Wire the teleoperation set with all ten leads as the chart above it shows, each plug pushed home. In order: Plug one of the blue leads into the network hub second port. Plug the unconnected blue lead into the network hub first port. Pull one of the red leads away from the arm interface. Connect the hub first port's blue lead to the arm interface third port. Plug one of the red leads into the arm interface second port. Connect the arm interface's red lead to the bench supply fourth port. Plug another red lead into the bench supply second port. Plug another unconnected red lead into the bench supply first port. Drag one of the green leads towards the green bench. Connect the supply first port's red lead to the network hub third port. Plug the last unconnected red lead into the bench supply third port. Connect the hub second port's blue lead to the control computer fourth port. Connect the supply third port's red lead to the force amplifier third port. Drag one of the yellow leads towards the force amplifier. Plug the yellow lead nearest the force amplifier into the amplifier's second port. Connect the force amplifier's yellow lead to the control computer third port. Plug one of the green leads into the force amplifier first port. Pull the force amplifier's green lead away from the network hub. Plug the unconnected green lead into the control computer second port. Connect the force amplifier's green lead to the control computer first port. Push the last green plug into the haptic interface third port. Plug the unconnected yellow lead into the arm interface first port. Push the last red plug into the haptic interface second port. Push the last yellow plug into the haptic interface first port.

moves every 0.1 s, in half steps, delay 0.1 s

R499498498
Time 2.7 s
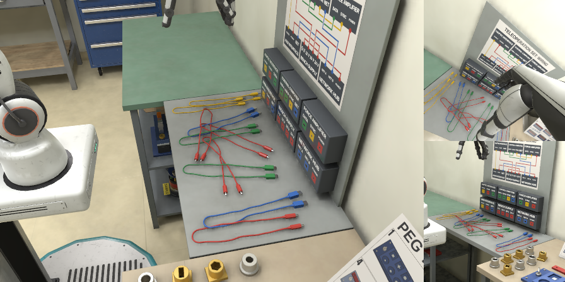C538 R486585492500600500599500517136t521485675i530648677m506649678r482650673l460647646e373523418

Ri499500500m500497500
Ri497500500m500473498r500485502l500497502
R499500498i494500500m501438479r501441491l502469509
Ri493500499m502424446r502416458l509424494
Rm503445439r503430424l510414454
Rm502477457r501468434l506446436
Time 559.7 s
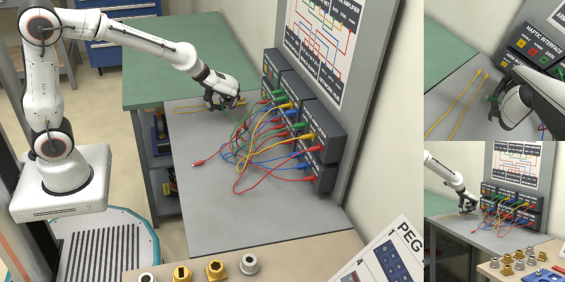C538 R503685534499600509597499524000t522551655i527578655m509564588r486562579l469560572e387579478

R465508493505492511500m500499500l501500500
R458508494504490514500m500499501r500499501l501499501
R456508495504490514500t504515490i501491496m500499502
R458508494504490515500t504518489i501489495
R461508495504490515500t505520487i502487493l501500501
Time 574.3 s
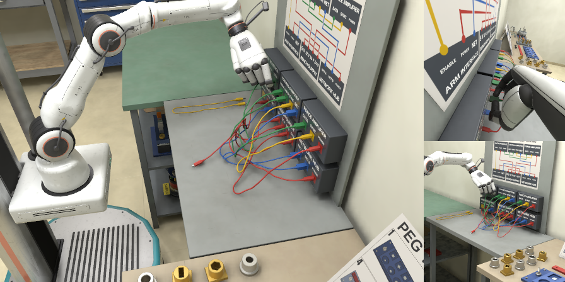C538 R543652521543590504507500400000t520552653i525582657m509564589r486562579l469560572e420598499

R511502506
R511502506
hold
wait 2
R511504506
R511506506497498499500
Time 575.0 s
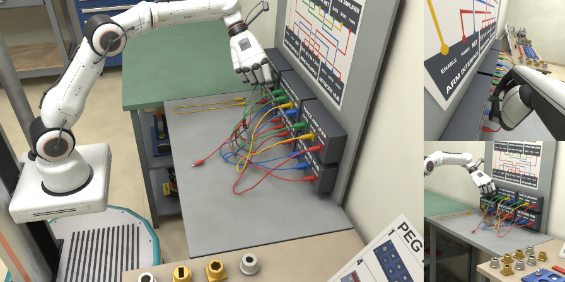C538 R543652521543590503507500400000t520553652i525583657m509564589r486562579l469560572e420598499

R511506506498498496500
R511506506
R511506506499498498500
hold
hold
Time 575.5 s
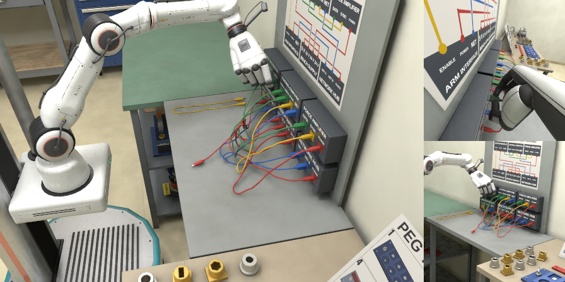C538 R544653521546589504507500400000t520553652i525583657m509564589r486562579l469560572e419597499

hold
hold
R507504506499496503500
R509504505499492503500
R511504504498492501500
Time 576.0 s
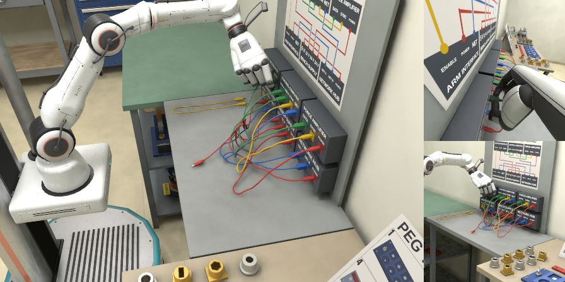C538 R544653521545589504508500400000t521553652i525583657m509564589r486562579l469560572e419597499

R511504506498494501500
R511504506
R511504506498496501500
hold
hold
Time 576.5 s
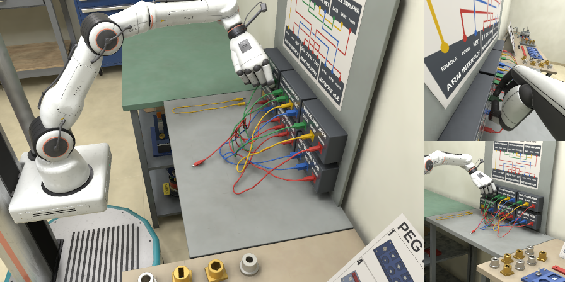C538 R544653521545589505511500401000t521553652i525583657m509564589r486562579l469560572e418596498

Rt505516493i504481490
Rt502506498i501493497
Rt500499500i499500500
R509504505i499501500
Rt501497501i500500499
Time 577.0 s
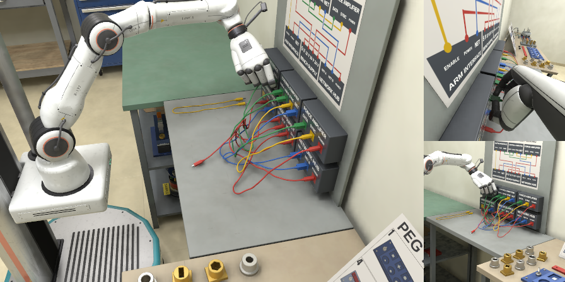C538 R545653522546589505512500401001t520552652i525585657m509564589r486562579l469560572e418597499

Rt500497500i500500499
Rt500496500i499501500
Rt500498500
hold
R497498499
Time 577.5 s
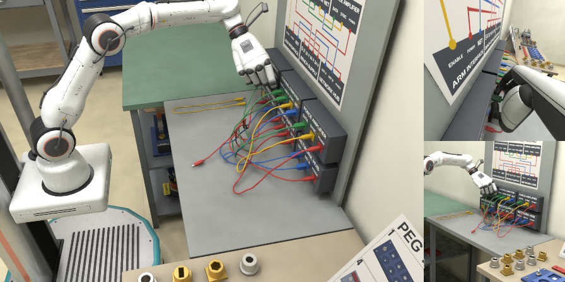C538 R546654522545589505512500401006t520548652i525588657m509564589r486562579l469560572e419597499

hold
R495498498
R493498499
R490494498
R485490496
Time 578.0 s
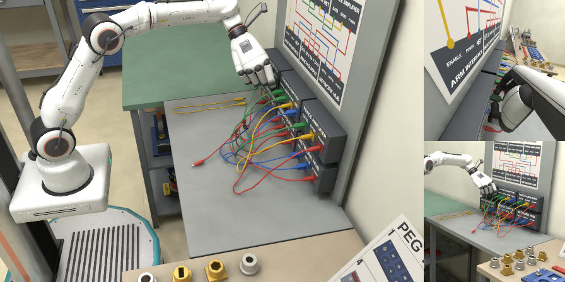C538 R545654522545589505513500401006t520548653i525588657m509564589r486562579l469560572e418597499

R471482493i500499499r501500500l499500500
R459476491
R454472489i500499499
R457476490t502499501i500501500m500498506r499497504l501500502
R475486491t503498501m500497510r499498504l502497505
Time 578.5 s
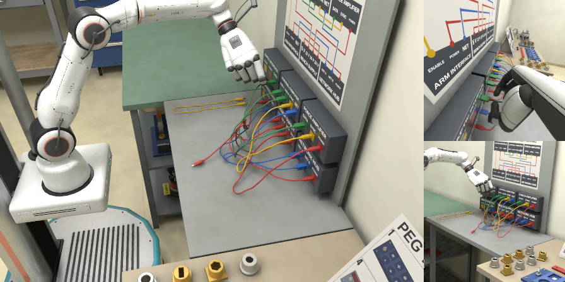C538 R536648520545589505513500401006t520548653i525587656m509564589r487562580l467560572e411591495

R491496495t503498501m499498512r499497509l502497508
Rm499500509r500499506l501498504
Rt501499501i500499500m500500503l501497505
Ri500499500m500500503r500500503l501498504
Rm500500503
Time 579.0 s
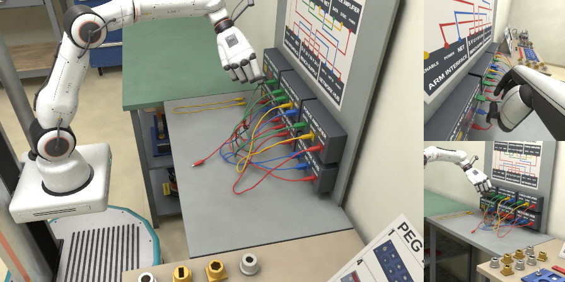C538 R534648520545589505513499401007t524546654i525588657m509561602r486558589l469555581e409589494

R498496496r500500503
Rm500501502r500500503l500501502
Rr500499502
Rr500499502
hold
hold
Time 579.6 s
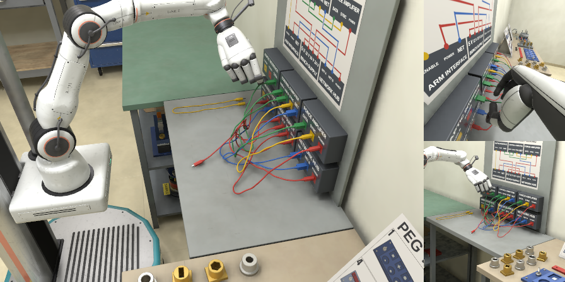C538 R534647520545589505512499401008t524546654i525588657m509562605r486557594l469555585e409589494

R468486503t500501500i500498499
R442476512501498502500t501505498i501494497m500500498r500500498l501500498
R441480541503490503500t500501499i500498499m500500501r500500499l501500500
R457496571505484507500t501505498i501495498m500500498r500500498l501500498
R462502588506480508500t500499501i500501501m500500501r500500501l500500501
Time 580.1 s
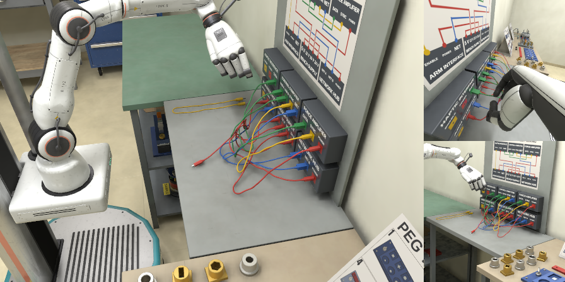C538 R524644526543590509518501402003t524548653i525585655m509561605r486557593l470555584e402586492

R462502593506480508500t500501500i500498500m500500499r499500500l500501500
R464514588505480507500t499498502i499502502m500500502r500500501l500500501
R467534575507482506500r500500501
R480564545506490504500t500499501
R491590515
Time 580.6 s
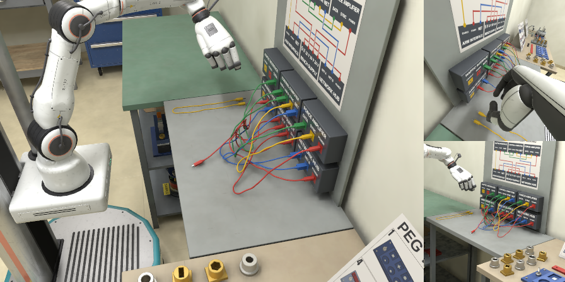C538 R514649549536592518533506406003t524548655i525585657m509561605r486557593l470556584e400587497

R498604501503498501500
R499602498
R498594496
R497580497
R496548495
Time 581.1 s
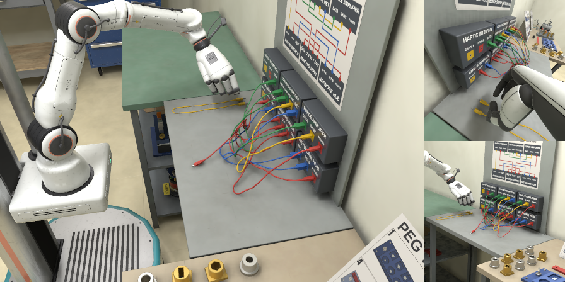C538 R513677551535592520534508406004t524548655i525586657m509561605r486557594l470555584e402589500

hold
hold
hold
R513520499
R522540499500498500500
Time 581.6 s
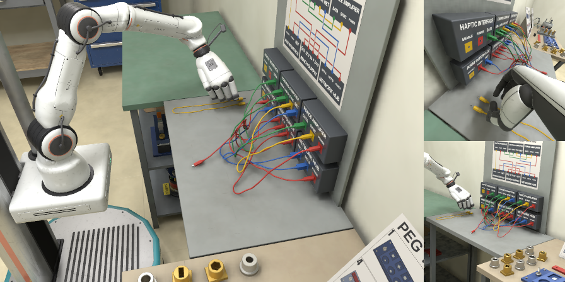C538 R513682551535592520534508406004t524548655i525586657m509561605r486557594l470555584e403589501

R514546498
R503534497
R499524498
R499516498
R507506501
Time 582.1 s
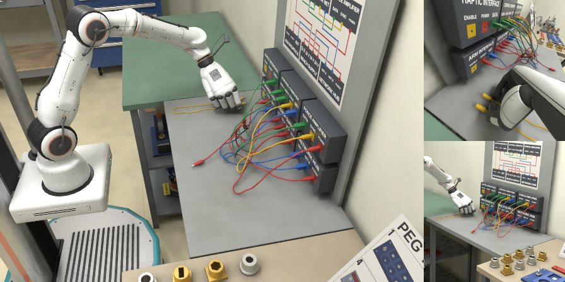C538 R516692551534592520535508407004t524548655i525586657m509561605r486557594l470555584e407592504

R514500503
R518500501
R518504501
hold
hold
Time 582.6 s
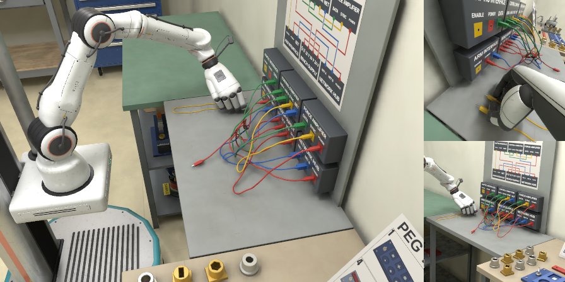C538 R521693552534592520535508407004t524548655i525586657m509561605r486557594l470555584e410595505

R499498498
hold
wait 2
R499500498t500505500i501495500
R499502498
Rt500505500i501495500
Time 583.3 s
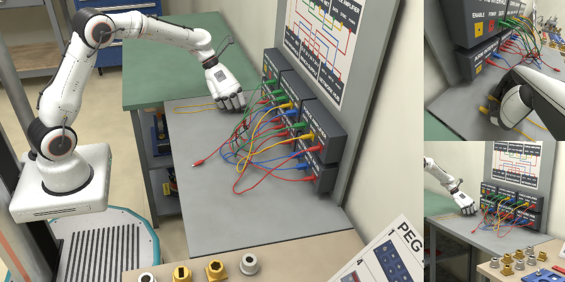C538 R521693552534592520535508407002t524549655i525585657m509561605r486557594l470555584e411595505

Rt500499500i499500500
Rt500503498i500496498m500500498r500500498l501500499
R497502499t501509495i501491495m500499495r500500496l501500496
Rt501513494i502488494r500500496
Rm500500495r500500496l501501496
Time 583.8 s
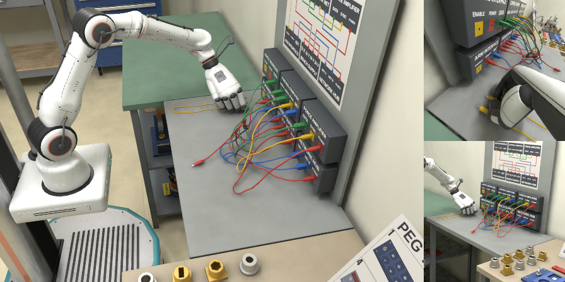C538 R521694552534592520535508407000t524553654i526580655m509561602r486557591l470555582e411595506

Rt502512495i502489495m500500495r500500496l501501496
Rr500501496
Rm500500496r500501496l500501497
R498496496t503516493i503486493m500500496r500501496l500501497
R498486496t504522488i504481488m500500496r500501496l500501497
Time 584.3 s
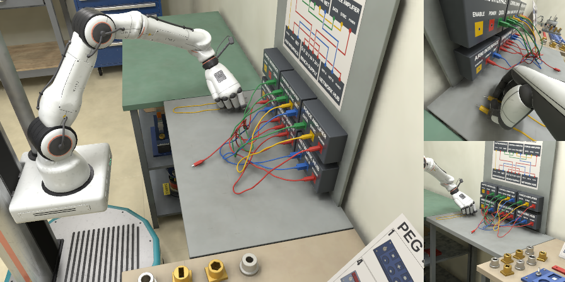C538 R521694552534592520535508407000t524553654i526579656m509561595r486558585l470557576e411595506

R498474496t504520489i504482489m500501496r499501496l500501497
R498466494500502500500t503517491i502484491m500501496r499501497l500501497
R493466490497504499500t503513494i503488494m500501496r499501497l500501497
R488460477493512499500t503511495i502490495m500502498r500502498l500501498
R483454466488522498500t503512494i502488494
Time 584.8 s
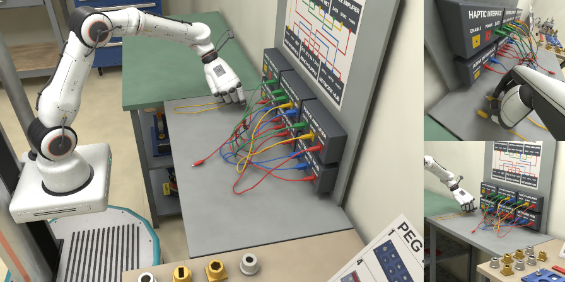C538 R520687550535592518533506406000t524554654i526579656m509562589r486559579l469559572e409593504

R485454465486526497500r500502499l500501500
R495464469488524497500t503515493i503486493r499502500l500500501
R522488484493514499500t503517491i503484491
R540506496t504520489i504482489
R530510498498502501500t504522488i504480488
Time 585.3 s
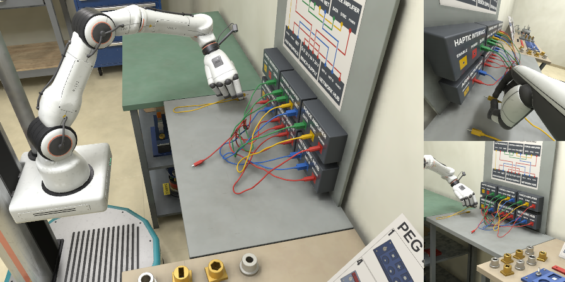C538 R521679543539592504516497401000t524554654i526579657m509564588r485561579l468560572e411595506

Rt505524486i505478485l501500500
hold
Rt504520489i504481488
R500498500t503516492i503485492m500501498r500501498l500501498
R512498503t503511494i502489494
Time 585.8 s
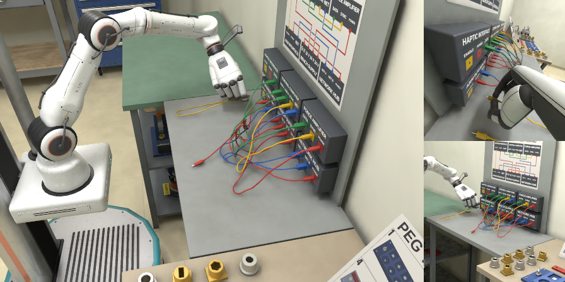C538 R524680543538592503515497401000t524554654i526579656m509564588r485561579l468560572e414598508

R529498507t503511495m500501499l501500500
R537500506m500500501r500500501
R535498505500498500500t503514493i503487493
R525498502500498500500t503517491i503485491
R516496502t503518490i503483490
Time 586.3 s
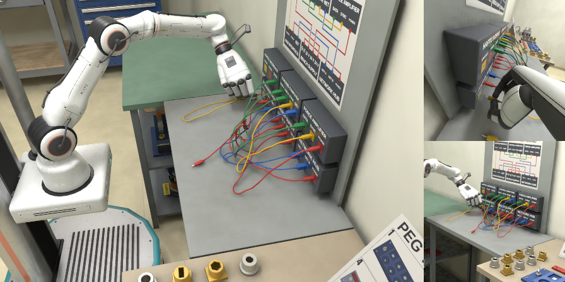C538 R532680545538593503515497401000t524554655i527579657m509565588r486562579l469560571e419603510

R511496500t503515492i502485492
R508498499t502511495i500489494
R506498499t503512494
R506498499t504514492i503487492
R506496499t504517491i503485491m500499501
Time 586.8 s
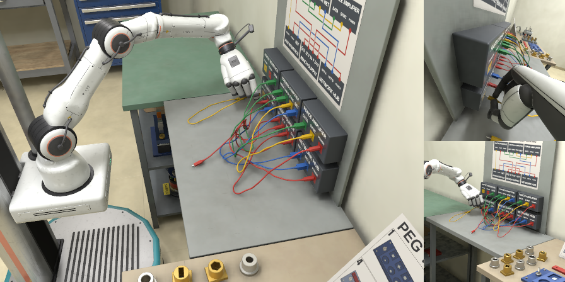C538 R534680545538593503515497401000t524554655i526579657m509565588r486562579l469560571e421605511

Rt505519489i504482489
Rt505521488i504480488
Rt506524486i505478486
hold
R504496498
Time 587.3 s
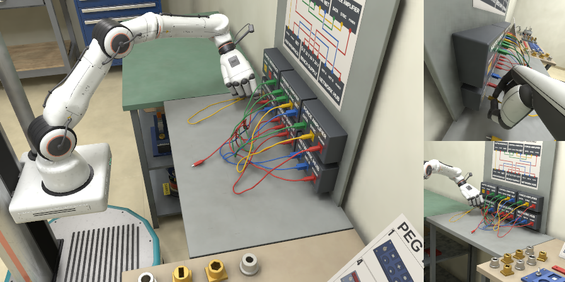C538 R534680545538592503515497401000t524554654i526579657m509564589r486562579l469560571e421605511

R498498496
R492498497
R488498497
R488496497t505522488i504480487
Rt504517491i503484490m500501498r500500499l500500499
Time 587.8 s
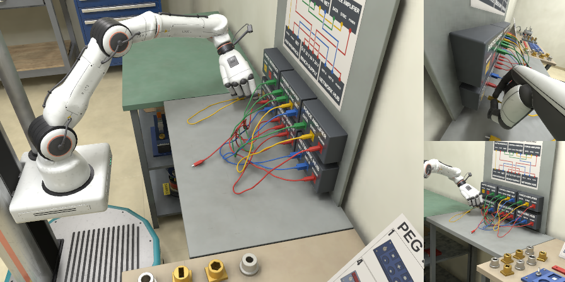C538 R533680545538592503516497401000t524554654i526579657m509564589r486562579l469560571e420604511

Rt503513493i502488493r500501498
Rt503511494i502489494
Ri502490494m500500501r499500500l501500501
R499498498494500502500
R499500498485500504500r500499501
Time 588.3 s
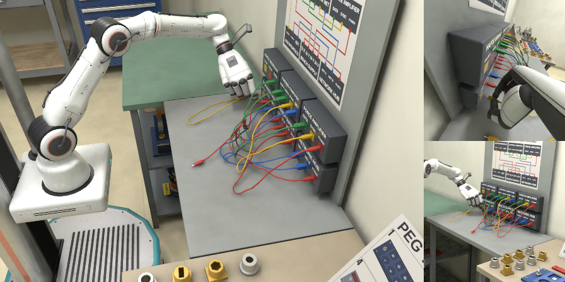C538 R533680545538593502516496401000t524554655i526579657m509565588r485562578l468560571e420604511

R500502500481500506500t503513494i502488494
R501502502479500507500t504515492i503486492
R503500501485500504500t504518490i503484490m500500501
R506500499t504520489i504481489
R507496497t504518490i504483490
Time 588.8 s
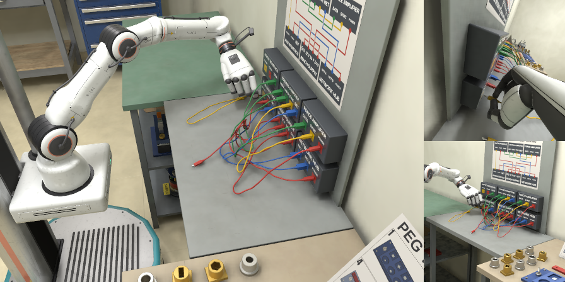C538 R533680545533594488517482403000t524554655i526579657m509564589r486561579l468560571e424611516

R506498498t504514493i503487493m500500498r500501499l500500499
R504498500t503511494i502490494m500500499
R506498499l501500500
Rt503514493i502487493m500500501r499500501l501500501
Rt504516491i503485491
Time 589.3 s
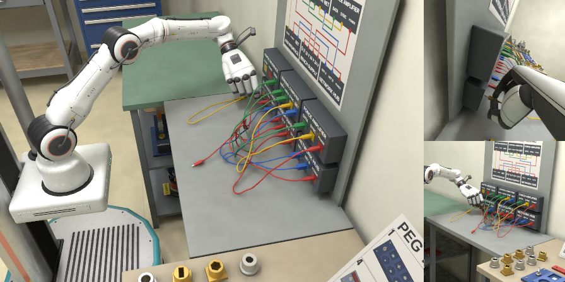C538 R534680545533594488516482403000t524554654i526579656m509564588r486562578l468560571e425613517

Rt505519490i504482490
Rt505521488i504480488
Rt506524487i505478486
R497496497t506524486
R488496497
R481498497502506499500
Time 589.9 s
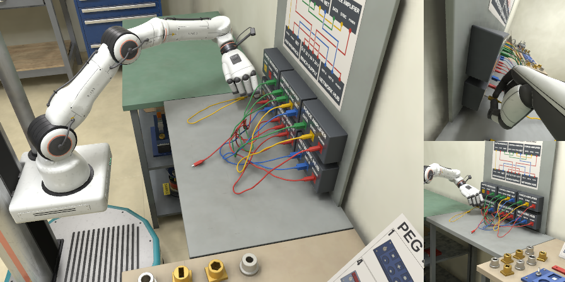C538 R534680545534593488516482403000t524554655i526579657m509564588r485562579l468560572e425613517

R481496497504512498500t505519490i504482489m500500499r500500499
R483494501504520498500t504515492i503486492r500500498l500500499
R481494502506526499500t503511494i502489494
R482496503508528499500t503512494i502488494r500500499l501500500
R481494502508530499500t504515492i503486492m500500501r500500501
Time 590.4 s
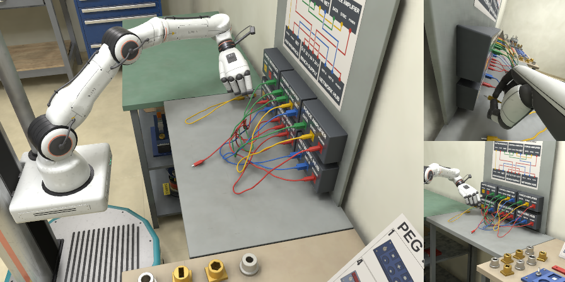C538 R530680545533593487505484401000t525554655i526579657m509564588r485562578l468560571e425614518

R481494502508532499500t504518490i504484490
R481494502507532497500t504520489i504481489l501500501
R481494502507530497500t503522487i500478486
R481496502506530499500t505524485i496478485
R487498499504522500500t506524486i503478485
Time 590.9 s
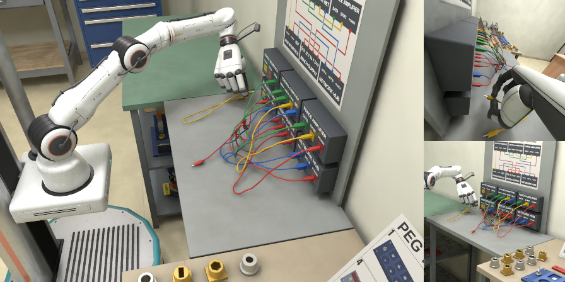C538 R525678546532594485476492403000t524554655i531578657m509564588r485562579l468560572e430624522

hold
hold
Rt505520489i503482489m500500499r500500499
Rt505516492i503486492m500501498r500501498l500501499
R500498496498490501500t504511494i501490494
